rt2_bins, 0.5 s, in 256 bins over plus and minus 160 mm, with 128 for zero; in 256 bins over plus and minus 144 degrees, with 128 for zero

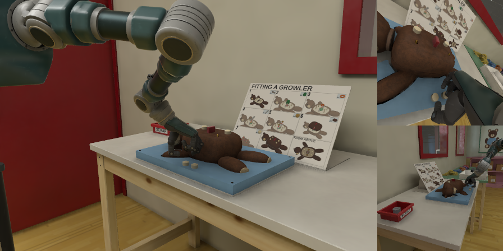R 351 -345 27, -1 -1 -100, 65 -76 0, 20, tips 17 22 106, 17 72 108, 7 44 74, -10 41 66, -22 39 60. Base. Camera -388 -809 308, 84 51 -20, 52 -86 -2

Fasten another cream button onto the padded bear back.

0 128 127 110 128 128 128 201 128 128 128 128 128 128 128 128 128 128 128 128 128 128 128 128 128 128
